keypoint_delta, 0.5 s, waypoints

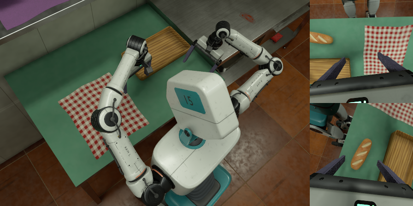R 289 1127 780, -27 95 -15, -74 -11 66, 128. L -9 1062 651, 0 100 0, -70 0 -72, 128. Base. Camera 1235, 7 89 45, 100 -7 0

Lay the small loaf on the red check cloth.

R461493475470488474548520538 L500500500 B500500500
